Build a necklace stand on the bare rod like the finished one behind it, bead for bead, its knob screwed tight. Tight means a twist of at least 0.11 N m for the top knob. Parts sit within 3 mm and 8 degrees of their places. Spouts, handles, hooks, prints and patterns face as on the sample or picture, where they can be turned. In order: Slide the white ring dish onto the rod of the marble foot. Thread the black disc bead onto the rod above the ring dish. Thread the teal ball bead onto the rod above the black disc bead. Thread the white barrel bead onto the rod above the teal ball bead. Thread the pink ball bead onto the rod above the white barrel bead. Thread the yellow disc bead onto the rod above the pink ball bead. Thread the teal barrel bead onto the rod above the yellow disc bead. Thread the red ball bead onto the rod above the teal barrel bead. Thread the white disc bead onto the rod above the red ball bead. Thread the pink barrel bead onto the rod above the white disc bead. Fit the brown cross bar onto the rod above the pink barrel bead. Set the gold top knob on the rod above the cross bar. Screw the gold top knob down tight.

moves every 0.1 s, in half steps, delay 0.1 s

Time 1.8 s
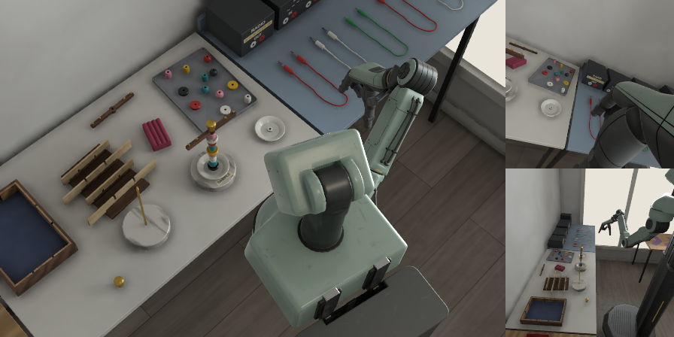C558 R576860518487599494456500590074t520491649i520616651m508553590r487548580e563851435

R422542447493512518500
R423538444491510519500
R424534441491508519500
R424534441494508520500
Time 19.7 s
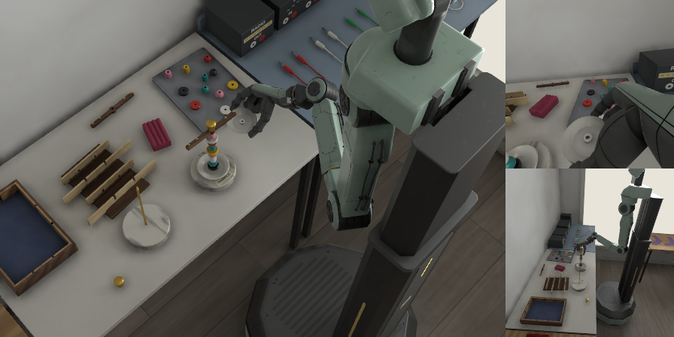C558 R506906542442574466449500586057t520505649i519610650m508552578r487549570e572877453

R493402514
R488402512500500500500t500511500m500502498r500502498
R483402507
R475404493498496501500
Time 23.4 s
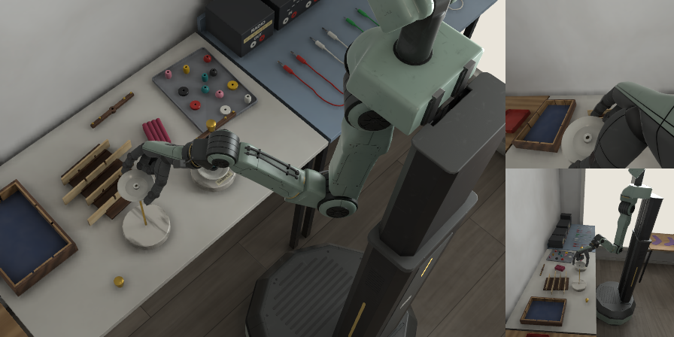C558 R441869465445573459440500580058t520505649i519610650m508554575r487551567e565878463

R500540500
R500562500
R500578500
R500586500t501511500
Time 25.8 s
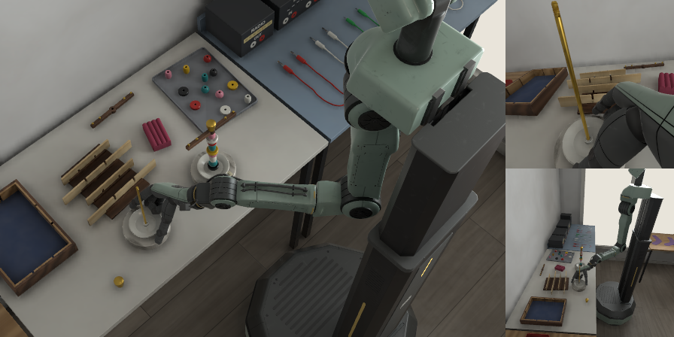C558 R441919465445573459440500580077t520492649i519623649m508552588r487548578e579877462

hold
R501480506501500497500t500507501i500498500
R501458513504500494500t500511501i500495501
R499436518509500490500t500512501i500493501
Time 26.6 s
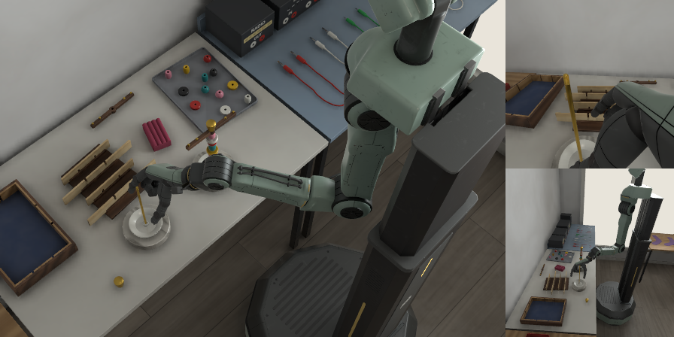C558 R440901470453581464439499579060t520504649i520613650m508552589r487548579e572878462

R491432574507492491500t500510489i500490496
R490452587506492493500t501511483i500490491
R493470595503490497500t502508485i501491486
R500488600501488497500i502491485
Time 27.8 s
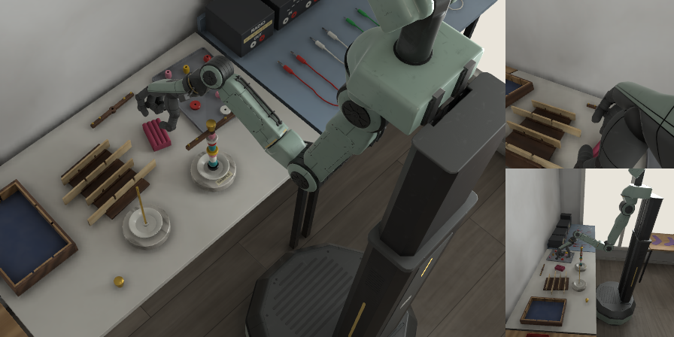C558 R445892529470587462422500562027t522525629i522589631m508552590r487548580e549874482

R530538589507490495500t500499500
R529538588507492495500
R527538588507492495500
R527536588508492494500
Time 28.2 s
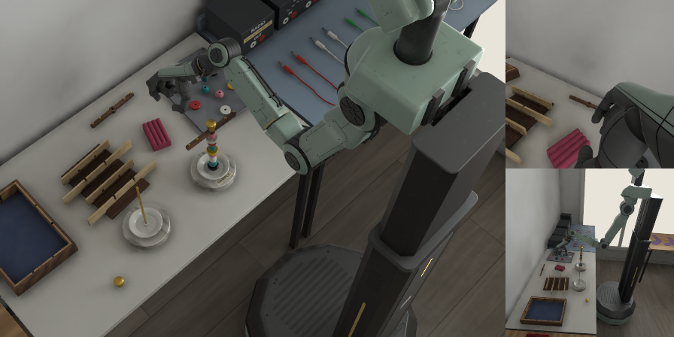C558 R451901550475590463417500556026t522525629i522588630m508552590r487548580e546870492

R526534591509492496500
R526536589509494496500
R526538585509494496500
R523546577508494494500
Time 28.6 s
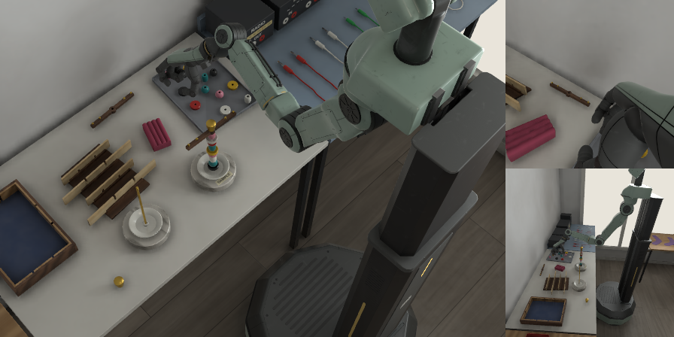C558 R457909570480592467414500550027t522525629i522588630m508552590r487548580e543864505

R518552562507496495500
R509548535506498498500
R501538513
R499522503
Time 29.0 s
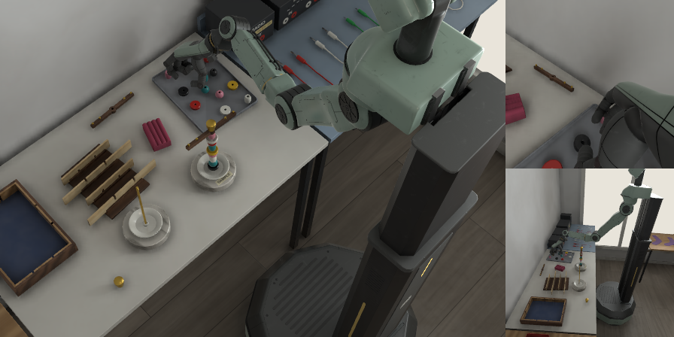C558 R461920584484594469412500547027t522525629i522588630m508552590r487548580e540857516

hold
hold
R498516494504500498500
R495532489
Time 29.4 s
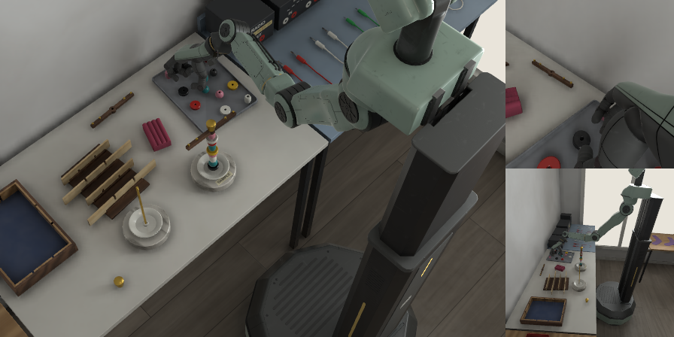C558 R461923584484594470412500547027t522525629i522588630m508552590r487548580e540857517

R494536487502502499500
R496528491
R498518494
hold
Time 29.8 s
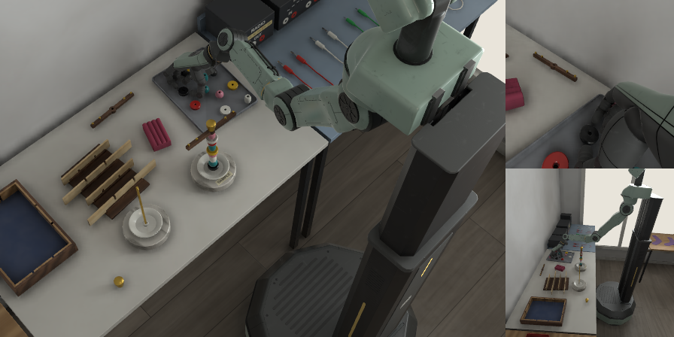C558 R460930582485595472412500548027t522525629i522588630m508552590r487548580e540858515

hold
Rt500502500i500499500
Rt500505500i501495500
Rt500505500
Rt500504500i501495500
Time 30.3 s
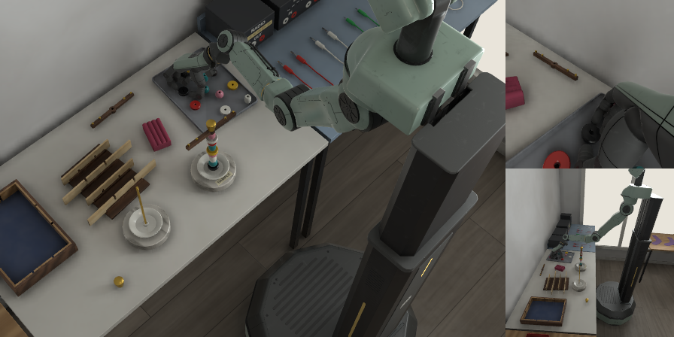C558 R460931582485595472412500548024t522526629i522585630m508552590r487548580e539858515

Ri500495500
Rt499502500i500495500
Rt499503500i500495500
Rt500500499i500499500m500500499r500500499
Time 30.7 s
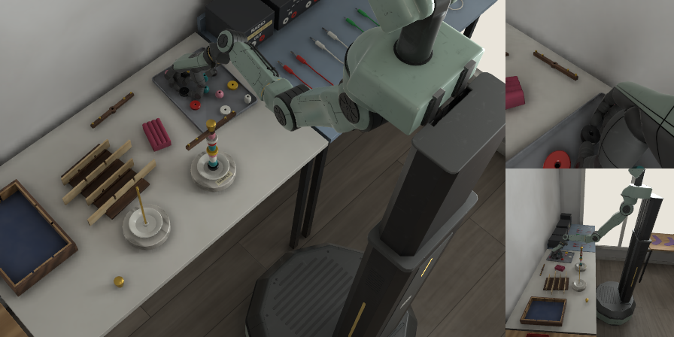C558 R460931582485595472412500548017t523530629i523579630m508552590r487548580e539858515

Rt500502499i500498499m500500496r500500497
Rr500500496
R499498498t500504500i500496499m500500496r500500496
R500480496i501496499m500500496r500500496
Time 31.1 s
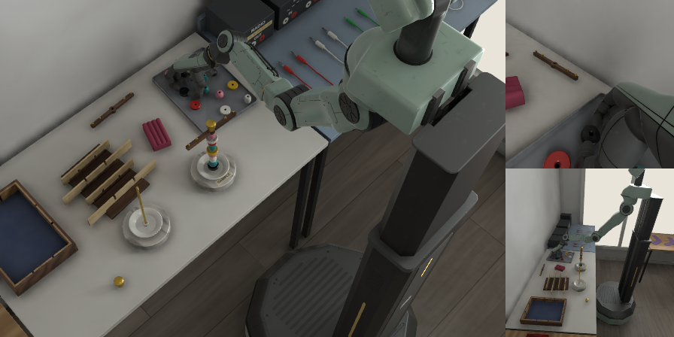C558 R460931582485595472412500548016t522531628i523579630m508553586r487548576e539858515

R499460487499498498500t500502499i500497499m500500496r500500497
R495446467498498494500t500501499m500500496r500501497
R489440446498498494500t500502499m500500498
R486442428496498495500r500501499
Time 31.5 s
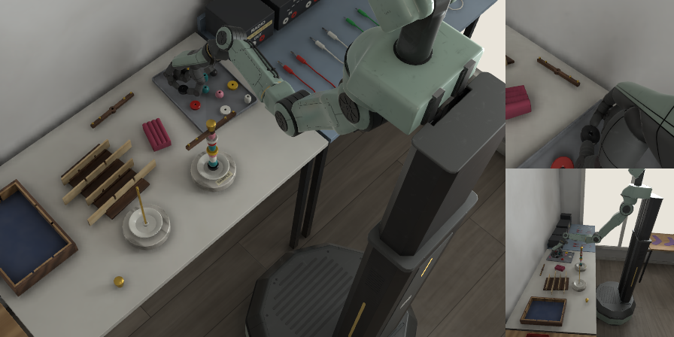C558 R459923578487595472412502547015t522532629i523579631m508553582r487549573e540861511

R484448413496498495500i500496499m500500499r500501499
R484452407496496495500i501495498m500501498r500501498
R483452405495496493500
R481450406493498494500m500500498
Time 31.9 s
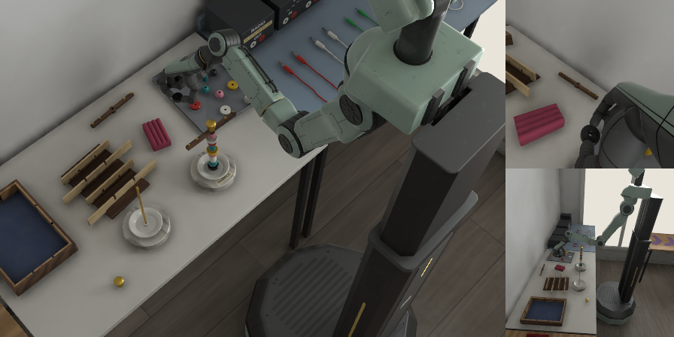C558 R457911560490595470411505546015t522532629i523579631m508553580r486550571e543867499

R481450406493498494500m500500499
R481450406496496495500
R481450406496496495500
R481452406
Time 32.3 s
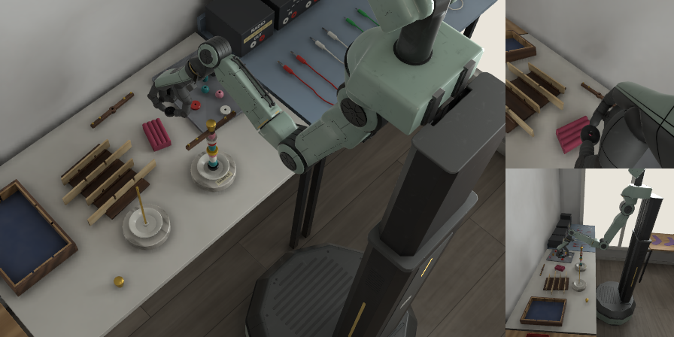C558 R453900539495595468411510544015t522532629i523578630m508553578r486550570e543870490

R480454404
R480454404
R482454403
R479456402498500501500
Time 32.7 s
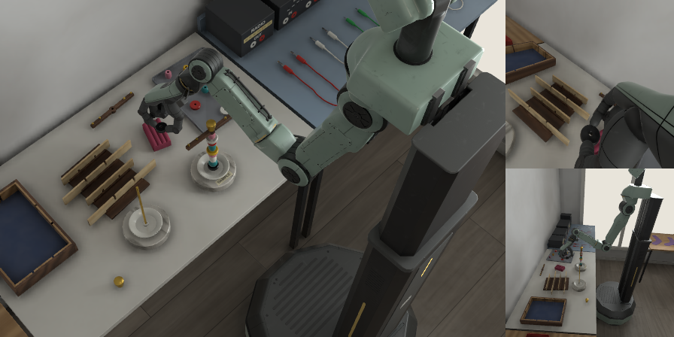C558 R449888515496594467411512544015t522532629i523578630m508553578r486550570e543872481

R480458404
R482458403
R482458403497502499500
R480458404
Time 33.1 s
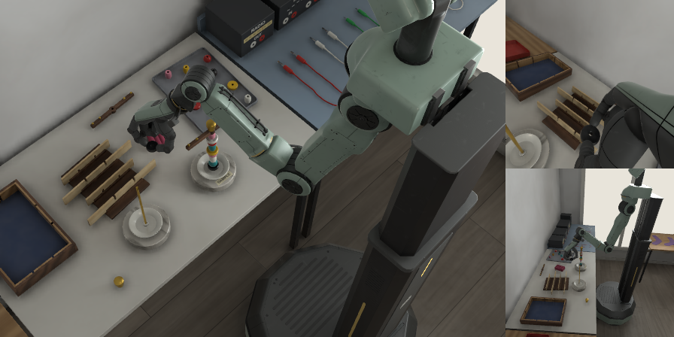C558 R446879496496594467411511544015t522532629i523578630m508553578r487550570e541873476

R480456404498502501500
R481462406
R481470412498502501500
R487492434
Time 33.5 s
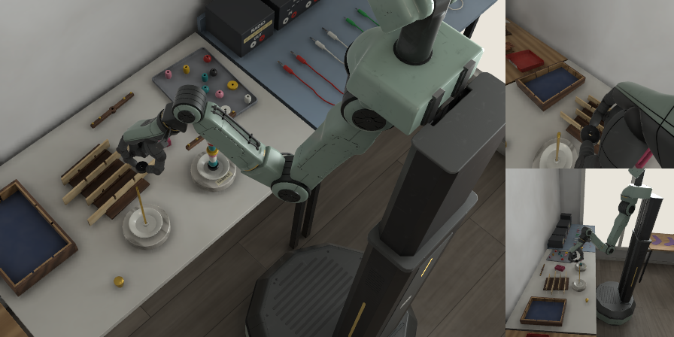C558 R442870474495594467412511546015t522532629i523578630m508553578r487550570e536872470

R491514460
R496516482i500497499
R500506496t500501499i500498500m500500501
Rm500500502r500500501
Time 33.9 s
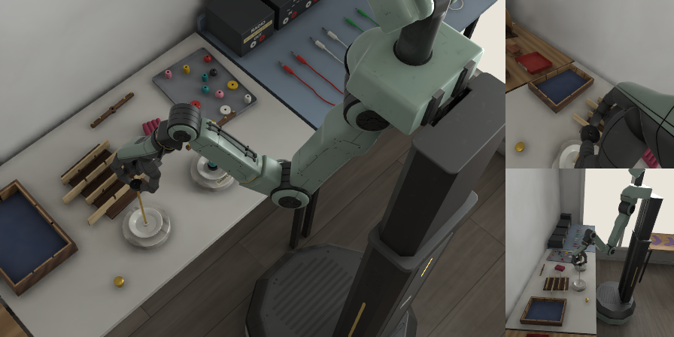C558 R440871464495594466412512547015t522532629i523578630m508553578r486550570e536872466

Rm500499503r500499502
hold
R499502503
R499506503499500498500
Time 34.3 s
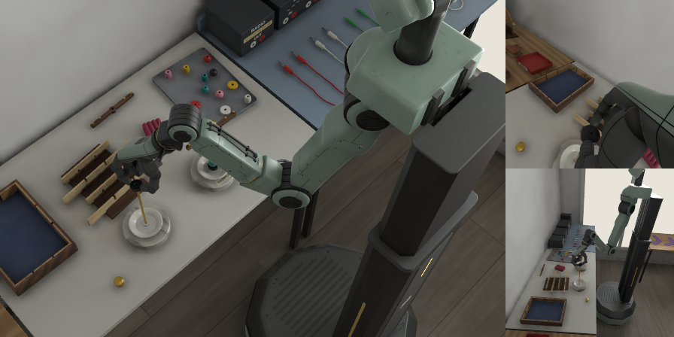C558 R440871464495594466412512546015t522532629i523579631m508553581r487550572e536872466

R499508503
R499508503
R500510500
R500512500
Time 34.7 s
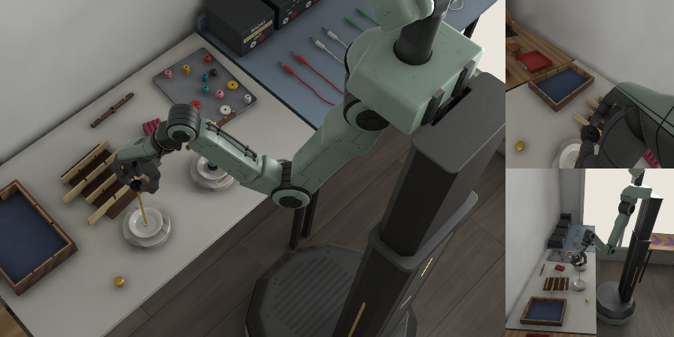C558 R440873464495594466412513546015t522532629i523579631m508552581r487549572e536872466

R500522500
R500534500
R500554500
R500574500
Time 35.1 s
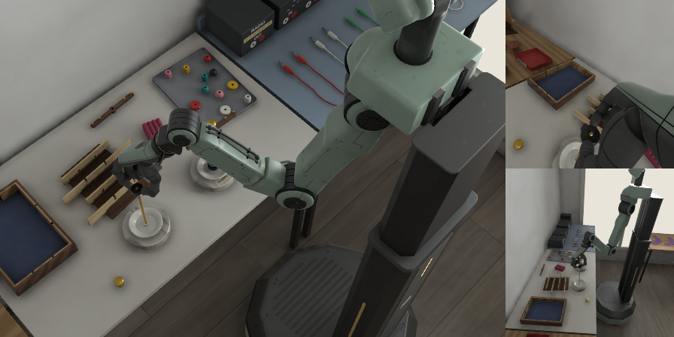C558 R440878464495594466412513546015t522532629i523579631m508552581r487549572e539873466

R500584500
R500588500
R500588500t501501499i501496499r500500501
R500586500t501502499i501496498
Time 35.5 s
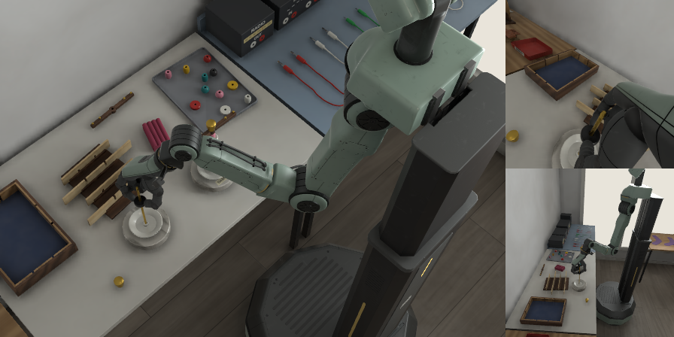C558 R440895464496594466412513546015t522532629i523579631m508552581r487549572e548875465

R500586500m500501499r500501499
R500584500m500501498r500501498
R500568500m500501498r500501498
R500548500m500500498
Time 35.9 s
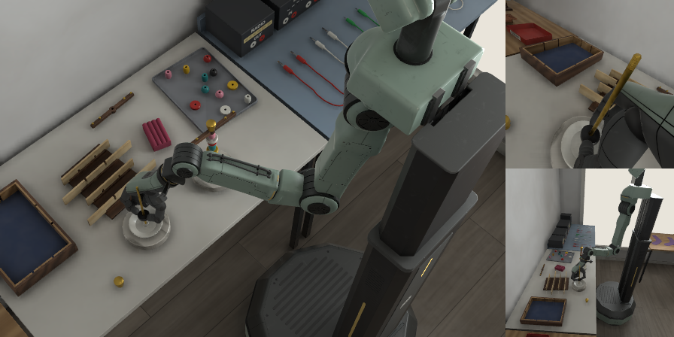C558 R440914464496594466412513546015t523532629i524578630m508553580r486550571e554877464

R500528500r500500499
hold
hold
hold
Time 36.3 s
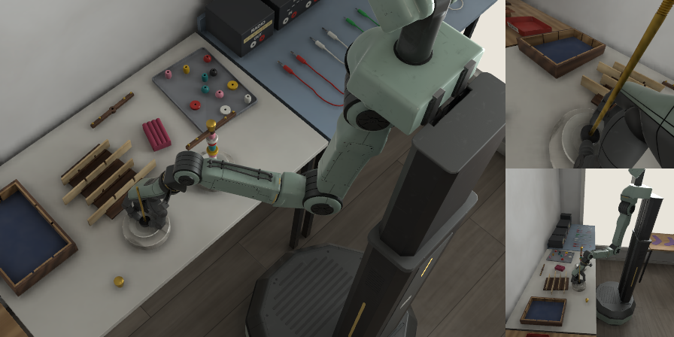C558 R440921464495594466412512546015t523532629i524578630m508553578r487551570e556877464

R500502500i500498500
R500504500t500500499i500499500
Rt500499500i500501500
hold
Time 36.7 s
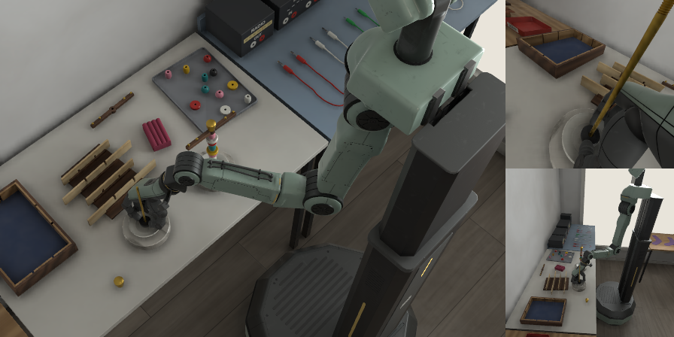C558 R440921464495594466412512546015t523532629i524578630m508553578r487550570e556877464

R500490500t500499500i500502500
R500472500t500498500
R500462500t500495500i499505500
R500464500t500494500i499507500m500499505r500499504
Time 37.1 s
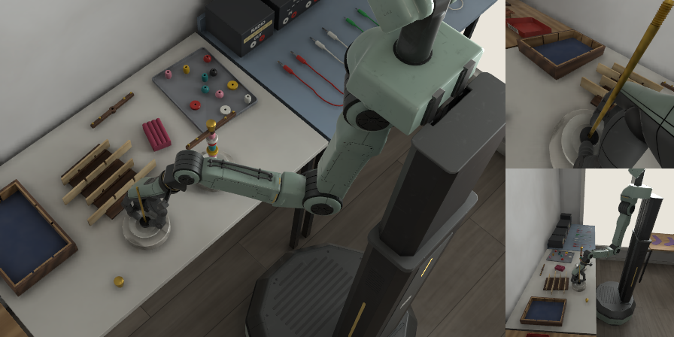C558 R440919464495594466412512547018t523530629i524580630m508553578r487550570e556877464

R500480500t499496500i499506500m500500507r500499506
R500494500m500500507r500499507
Rm500500506r500499505
Rr500499504
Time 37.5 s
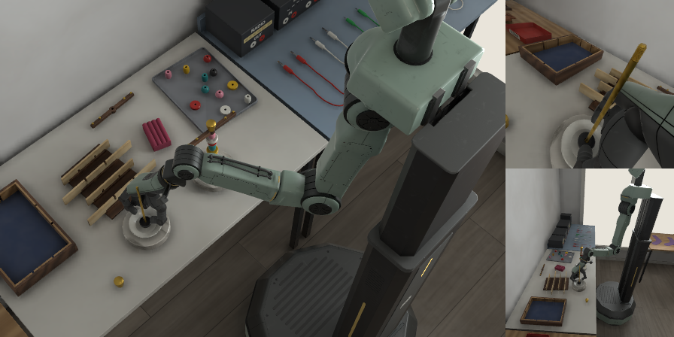C558 R440914464495594466412512547026t523525629i522587630m508553585r487549576e555877464

Ri500501501
Rt500498504i499504507m500500501
Rt500489514i497516516
Rt500476519i497528517
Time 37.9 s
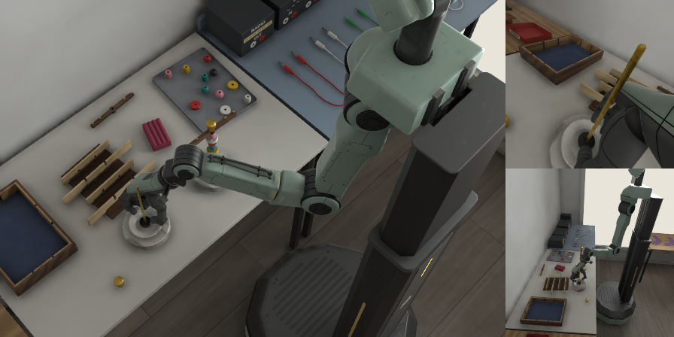C558 R440914464495594466412513546030t522523632i521591636m508552589r487548580e555877464

Rt499469513i499530509
Rt498475503
Rt498487498i501507499
Rt498495499
